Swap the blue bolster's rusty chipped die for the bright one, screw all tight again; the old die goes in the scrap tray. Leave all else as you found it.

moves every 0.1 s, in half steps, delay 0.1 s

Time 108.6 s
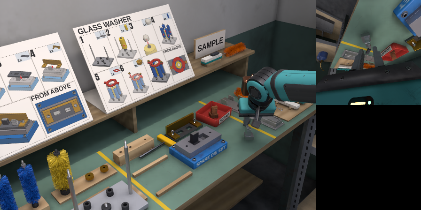C530 R576673504501588547400500503025

R500536512
R502532512500498500500
R502530512
R500528512
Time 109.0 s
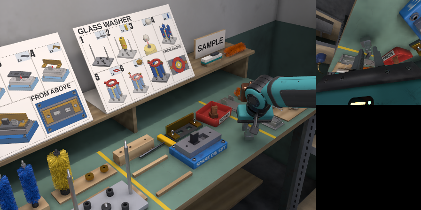C530 R576680507501588547400500502025

R500518508
hold
hold
R500496498500500500475
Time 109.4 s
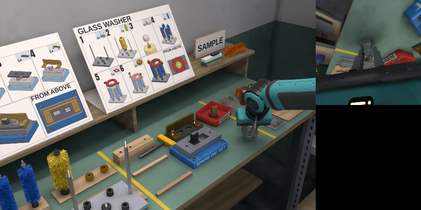C530 R576684508501588547400500502025

hold
hold
hold
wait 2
R500478498502496500500
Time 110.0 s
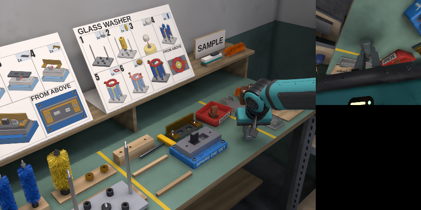C530 R576684508501588547400500502015

R498456498502488500500
R496436498500468500500
R494428496500448500500
R486430495500434500500
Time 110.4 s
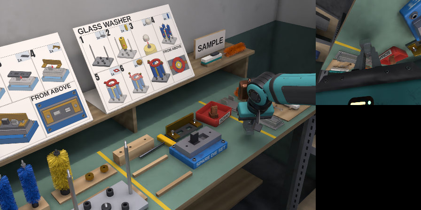C530 R575676508495588546401500489015

R475436492502428500500
R458452486500428500500
R445468482499426502500
R430482477499426502500
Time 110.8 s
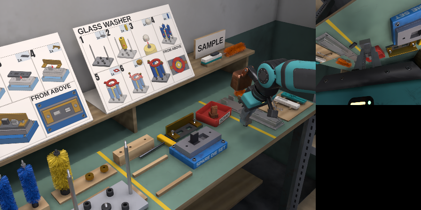C530 R570666506476588540416501446015

R424492475499426502500
R422498472500426500500
R426498472500426503500
R434498474499426503500
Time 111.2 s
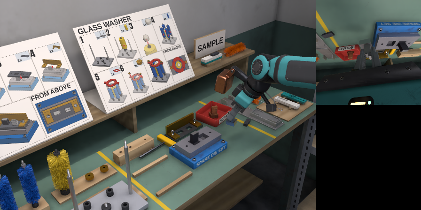C530 R556665502460588524450501414015

R445498476498426501500
R453498477498426501500
R456498478498426500500
R457498479498428500500
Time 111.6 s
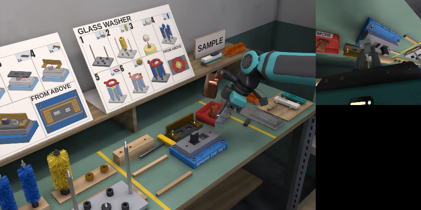C530 R546664498453588503495500400015

R458498480500428500500
R459500477500426500500
R462500479498428500500
R468502482498436499500
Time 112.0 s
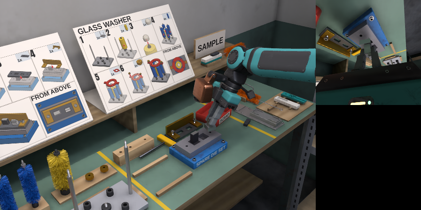C530 R538664494457588482541501409015

R478508486498450499500
R485520490500470500500
R492530494500486500500
R495524496
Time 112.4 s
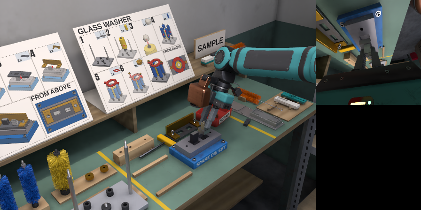C530 R534667492464588470565501424015

hold
hold
hold
R501502498
R501508498
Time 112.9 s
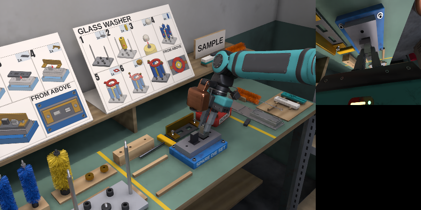C530 R533670492464588470566500425015

R501510498
R501508498
R501504498
hold
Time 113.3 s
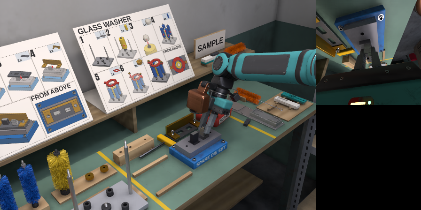C530 R533672492464588469566500425015

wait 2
R501502498
R501508498
R500512497
R500510497
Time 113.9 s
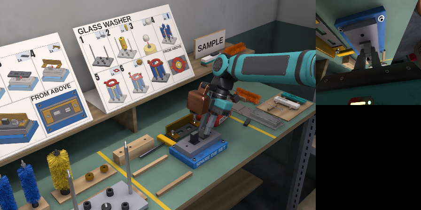C530 R533673492464588470566500425015

hold
R501500498
hold
hold
R501500498500500500515
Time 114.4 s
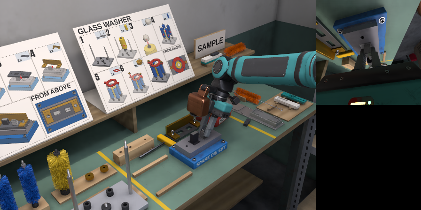C530 R533675492464588470566501425015

R501500498500500500509
hold
hold
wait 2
R503472500
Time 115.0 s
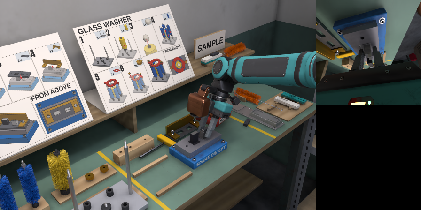C530 R533675492464588469566500425024

R505448504501500498508
R504422511507500492500
R497422521512500486513
R476442546518500479500
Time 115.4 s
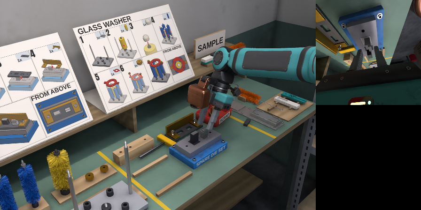C530 R534667493466589471566500425032

R458472570522500474511
R448496584523500470500
R449506583525500471509
R457512574526500470500
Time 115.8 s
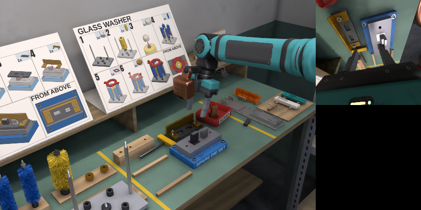C530 R526661507483597484566499425065

R463520564526500473500
R472542550521500479500
R478564537513500488500
R487568521
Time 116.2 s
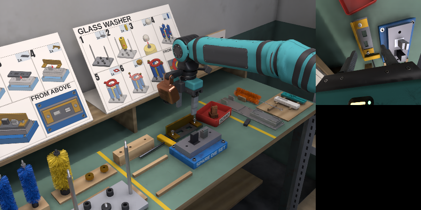C530 R520666518498600498566500425065

R495558509503500497503
R500532500
hold
R501500498
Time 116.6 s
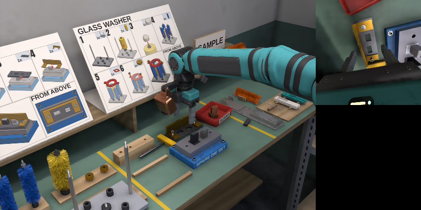C530 R518676520501600500566500425068

hold
hold
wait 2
R501522498
R501544498
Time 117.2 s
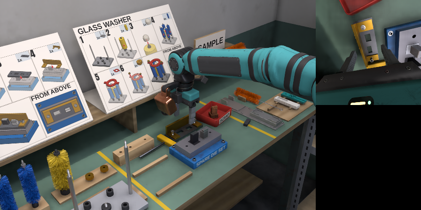C530 R518676520501600500566500425068

R501558498
R501552498
R501542498
R501530498
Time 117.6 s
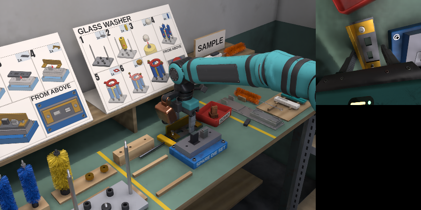C530 R519687520501600500566499425068

R501516498
hold
hold
R501496498502500501460
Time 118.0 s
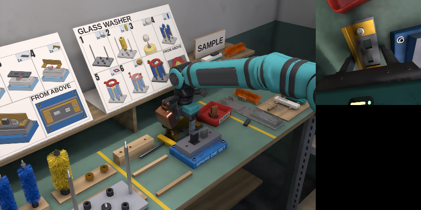C530 R519690520501600500566500425068

R501498498502500501460
R501498498500500500460
R501498498500500500490
R501498498500500500490
R501498498500500500490
hold
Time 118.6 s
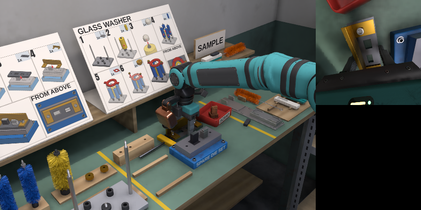C530 R519690520500600500566500425056

hold
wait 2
R498484499
R498468499
R500442500
